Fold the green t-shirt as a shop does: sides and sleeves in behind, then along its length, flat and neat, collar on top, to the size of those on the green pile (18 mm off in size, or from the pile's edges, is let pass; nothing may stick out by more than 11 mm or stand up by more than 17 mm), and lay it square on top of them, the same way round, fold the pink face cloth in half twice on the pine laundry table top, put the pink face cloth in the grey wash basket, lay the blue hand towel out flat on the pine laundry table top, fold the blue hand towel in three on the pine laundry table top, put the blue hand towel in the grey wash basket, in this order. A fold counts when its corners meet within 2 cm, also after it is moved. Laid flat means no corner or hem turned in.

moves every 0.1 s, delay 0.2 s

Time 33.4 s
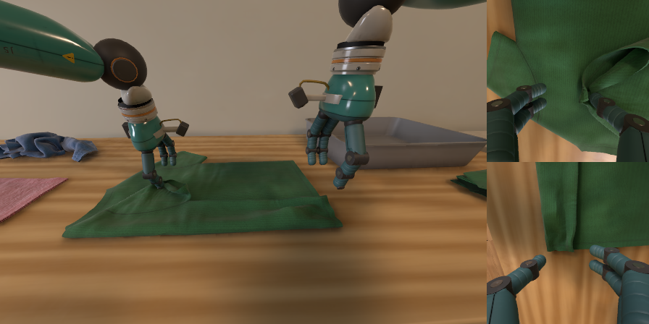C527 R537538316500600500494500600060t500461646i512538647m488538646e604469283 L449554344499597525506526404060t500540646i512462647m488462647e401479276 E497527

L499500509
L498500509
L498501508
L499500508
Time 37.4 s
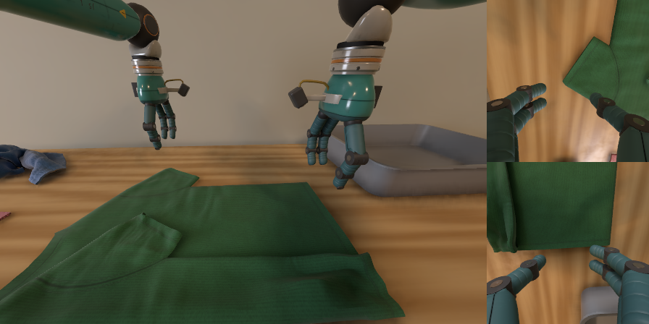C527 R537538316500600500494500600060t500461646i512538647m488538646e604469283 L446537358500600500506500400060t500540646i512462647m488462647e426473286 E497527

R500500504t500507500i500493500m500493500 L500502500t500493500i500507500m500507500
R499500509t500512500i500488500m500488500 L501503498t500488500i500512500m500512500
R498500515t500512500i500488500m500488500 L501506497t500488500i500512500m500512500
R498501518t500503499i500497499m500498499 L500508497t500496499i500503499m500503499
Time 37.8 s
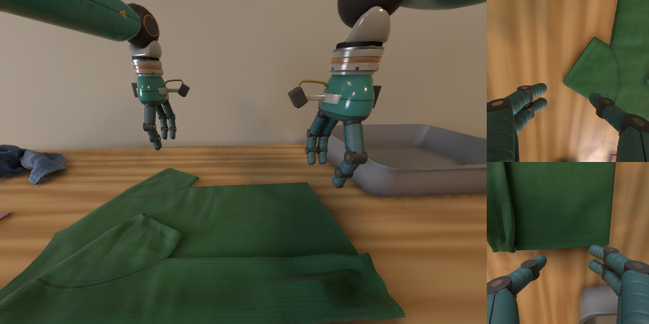C527 R537538318500600500494500600051t500466646i512533647m488533647e603469283 L447538357500600500506500400051t500535646i512467647m488467647e426473286 E497527

R499503520t500513497i500490498m500490498 L500509497t500487497i500510498m500510498
R499504519t500504499i500497499m500498499 L501509496t500496499i500503499m500503499
R499504517t500513497i500489498m500490498 L502509496t500487497i500510498m500510498
R499504515t500498501i500500501m500500501 L501509497t500502501i500500501m500500501
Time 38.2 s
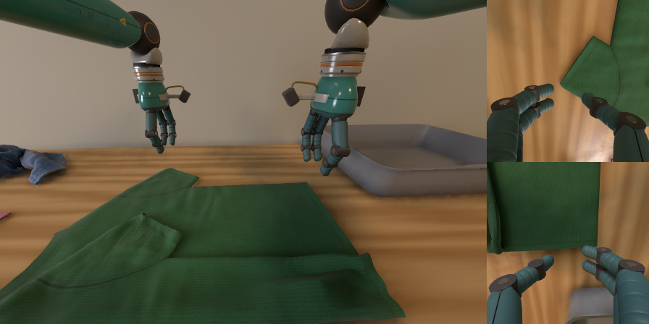C527 R537539327500600499494501600029t500477644i512524646m488524645e599471286 L447542356500600500506500400029t500523644i512477646m488476646e424475285 E497527

R499506513t500504500i500497500m500497500 L501510497i500499501
R499507510t500494502i500504501m500503501 L501510496
R500510508t500496501m500502501 L501510496
R500513507 L501509496
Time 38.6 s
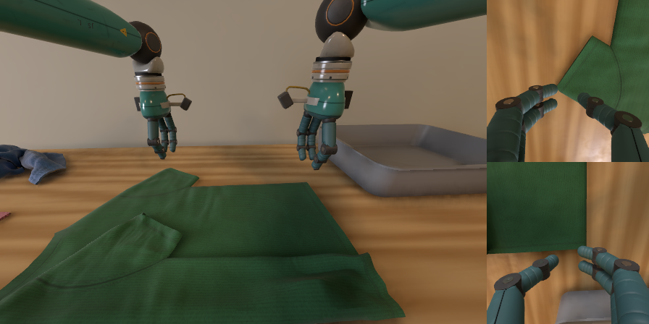C527 R536542332500600500494500600027t500478645i512522646m488522646e596472287 L448547354500600500506500400030t500524645i512477646m488477647e422477285 E497527

R500517506 L501509497
R500518505 L501508497
R500515503 L502507497
R500510501 L501504498
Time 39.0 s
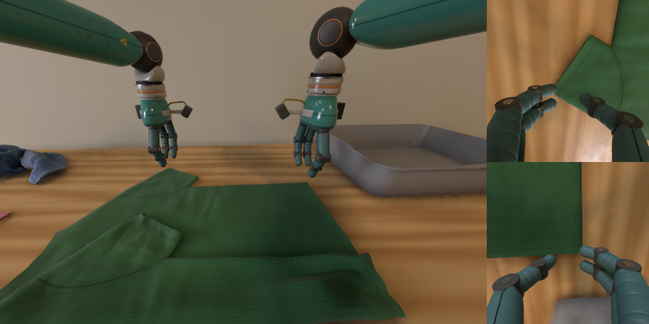C527 R536549334500600500494500600032t500475645i512524646m488524647e593476288 L448550353500600500506500400031t500524645i512477646m488477647e421479284 E497527

R500505500
hold
R500500500
hold
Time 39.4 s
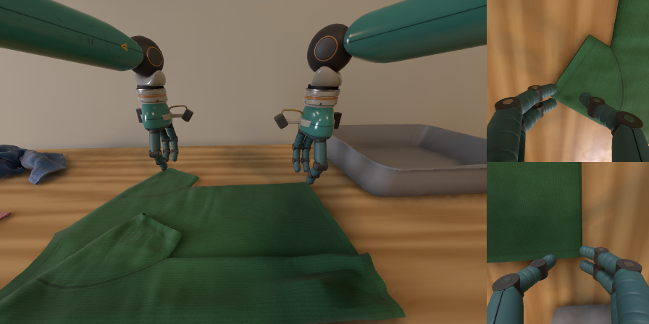C527 R536551335500600500494500600032t500475645i512524646m488524647e593478288 L448551352500600500506500400031t500524645i512477646m488477647e421480284 E497527

L500501500
R500503500 L499503500
R500506500 L498505500
R499508500 L498508500
R499509500 L498509500
R499510500e497502501 L497510499
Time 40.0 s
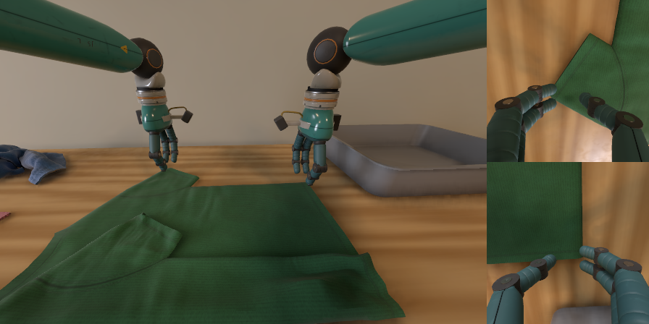C527 R536553335500600500494500600032t500475645i512524646m488524647e592479288 L448553352500600500506500400031t500524645i512477646m488477647e421481284 E497527

R498510500 L497509499
R498508500 L497508500
R500508500 L498507500
hold
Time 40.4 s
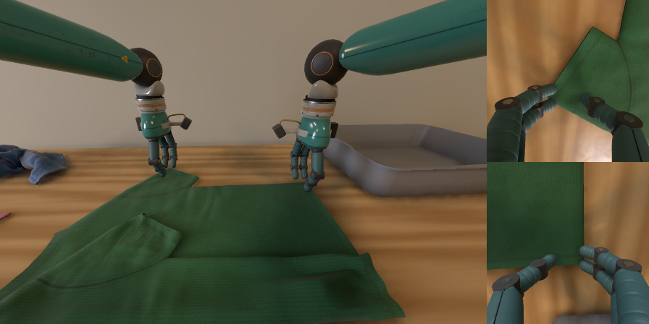C527 R535557335500600500494500600032t500475645i512524646m488524647e591481288 L446557352500600500506500400031t500524645i512477646m488477647e421483284 E497527

R500501500
hold
hold
R500501500 L500501500
R500502500 L500502500
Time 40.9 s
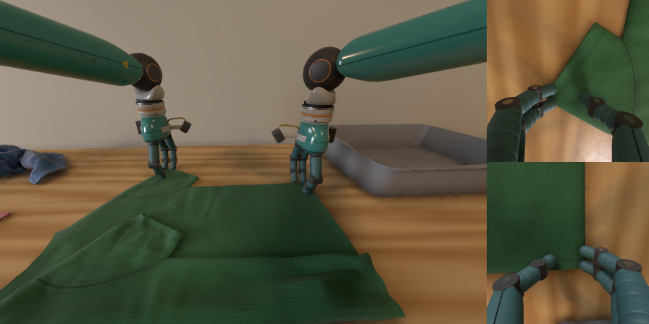C527 R535559335500600500494500600032t500475645i512524646m488524647e591481288 L446558352500600500506500400031t500524645i512477646m488477647e421483284 E497527

hold
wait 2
R500501500
R500502500 Lt500501501i500499501
hold
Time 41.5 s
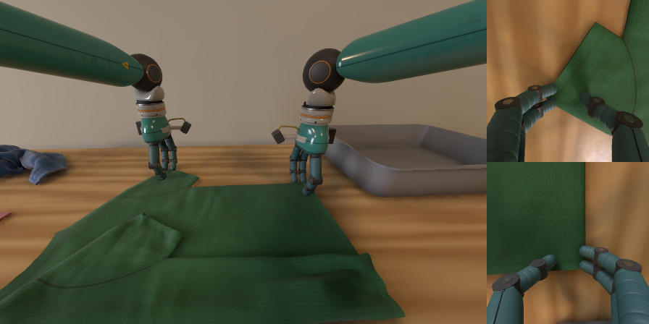C527 R535559335500600500494500600032t500475645i512524646m488524647e591482288 L446559352500600500506500400031t500524645i512477646m488477647e421484284 E497527

hold
Lt500501500
R500502500t500500501
Li500498500
hold
hold
Rt500499500
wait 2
Rm500499500 Lt500499500m500501500
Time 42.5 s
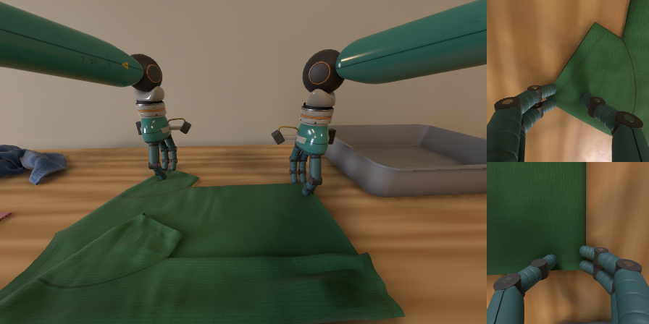C527 R535560335500600499494500600031t500475645i512524646m488524647e591482288 L446559352500600500506500400032t500525646i512476646m488477647e421484284 E497527

Rt500504500i500496500m500495500 Lt500495500i500504500m500505500
hold
Rm500495500 Lt500495500m500505500
Rt500504500i500496500m500495500 Lt500495500i500504500m500505500
Rt500504500i500496500m500495500 Lt500495500i500504501m500505500
Rm500495500 Lt500495500m500505500
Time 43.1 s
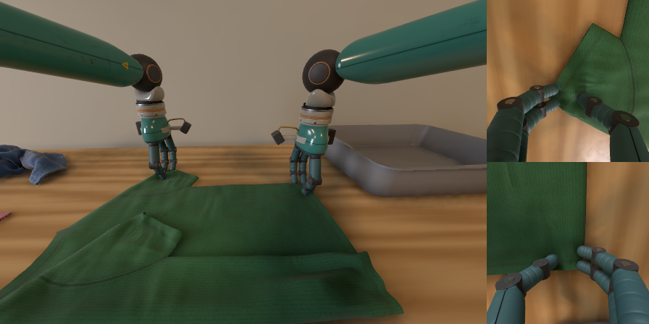C527 R535560335500600499494501600023t500479645i512520646m488519646e591482288 L446559352500600500506500400022t500520646i512480646m488482647e421484284 E497527

Rt500504500i500496500m500495500 Lt500494500i500504500m500505500
Rt500504500i500496500m500495500 Lt500494500i500505500m500505500
Rm500495500 Lt500494500i500505500m500505500
Rt500504500i500496500m500495500 Lt500494500i500505500m500506500
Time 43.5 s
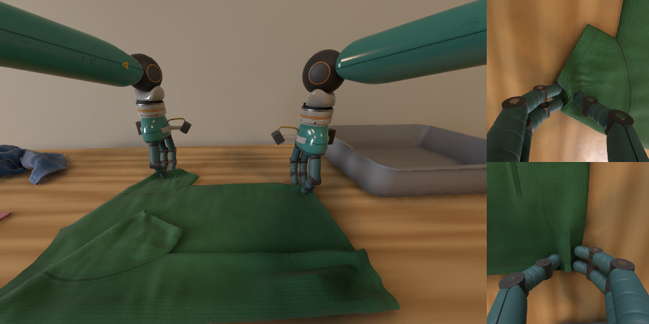C527 R535560335500600500494500600013t500484645i512515646m488513646e591482288 L446558352500600500506500400010t500513646i512485647m488488647e421484284 E497527

Ri500496500m500495500 Lt500494500i500505500m500506500
Rt500504500i500496500m500495500 Lt500494500i500505500m500506500
Ri500496500m500495500 Lt500494499i500505500m500506499
Rt500504500i500496500m500495500 Lt500493499i500505500m500506499
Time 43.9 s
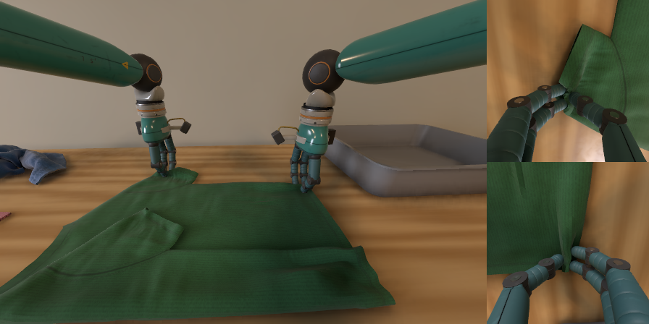C527 R535560335500600500494500600005t500487645i512511646m488508647e591482288 L446558352500600500506500400000t500508646i512490647m488493647e421484284 E497527

Rt500504500i500496500m500495500 Lt500498499i500505500m500507499
Rt500504500i500495500m500495500 Li500506500m500504499
Rt500505500i500495500m500495500 Li500506500m500502499
Rt500501500i500495500 Li500504499m500504498
